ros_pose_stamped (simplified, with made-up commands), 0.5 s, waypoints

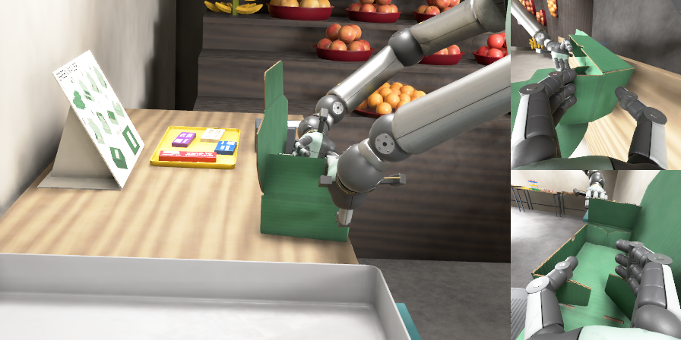R 521 -86 870, 1 99 -11, 98 1 21, 57, tips 0 -37 145, 23 38 147, 0 38 146, -23 38 147. L 509 167 886, 0 -88 -47, -1 47 -88, 60, tips 0 39 145, 23 -37 146, 0 -38 146, -23 -38 147. Base. Camera 712 1537 1309, -3 -96 -27, -100 2 4
right_pose: {position: {x: 0.5206, y: -0.0864, z: 0.8705}, orientation: {x: -0.472, y: -0.575, z: -0.522, w: 0.417}}
right_gripper: {position: 0.0572}
right_thumb: {thumb_x: 0.0000, thumb_y: -0.0374, thumb_z: 0.1449}
right_index: {index_x: 0.0230, index_y: 0.0376, index_z: 0.1468}
right_middle: {middle_x: 0.0000, middle_y: 0.0375, middle_z: 0.1464}
right_ring: {ring_x: -0.0230, ring_y: 0.0384, ring_z: 0.1468}
left_pose: {position: {x: 0.5091, y: 0.1674, z: 0.8856}, orientation: {x: 0.002, y: -0.856, z: 0.516, w: 0.003}}
left_gripper: {position: 0.0599}
left_thumb: {thumb_x: 0.0000, thumb_y: 0.0394, thumb_z: 0.1449}
left_index: {index_x: 0.0230, index_y: -0.0368, index_z: 0.1464}
left_middle: {middle_x: 0.0000, middle_y: -0.0382, middle_z: 0.1464}
left_ring: {ring_x: -0.0230, ring_y: -0.0381, ring_z: 0.1465}
base: {forward: 0.0000, left: 0.0000, turn_left: 0.000}

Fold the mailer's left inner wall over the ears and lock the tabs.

right_pose: {position: {x: 0.5183, y: -0.0862, z: 0.8628}, orientation: {x: -0.473, y: -0.572, z: -0.522, w: 0.421}}
right_gripper: {position: 0.0635}
right_thumb: {thumb_x: 0.0000, thumb_y: -0.0437, thumb_z: 0.1449}
right_index: {index_x: 0.0230, index_y: 0.0379, index_z: 0.1468}
right_middle: {middle_x: 0.0000, middle_y: 0.0378, middle_z: 0.1465}
right_ring: {ring_x: -0.0230, ring_y: 0.0356, ring_z: 0.1471}
left_pose: {position: {x: 0.5170, y: 0.1239, z: 0.8827}, orientation: {x: 0.005, y: -0.917, z: 0.398, w: 0.004}}
left_gripper: {position: 0.0624}
left_thumb: {thumb_x: 0.0000, thumb_y: 0.0398, thumb_z: 0.1450}
left_index: {index_x: 0.0230, index_y: -0.0401, index_z: 0.1472}
left_middle: {middle_x: 0.0000, middle_y: -0.0403, middle_z: 0.1466}
left_ring: {ring_x: -0.0230, ring_y: -0.0385, ring_z: 0.1466}
base: {forward: 0.0000, left: -0.0001, turn_left: 0.000}
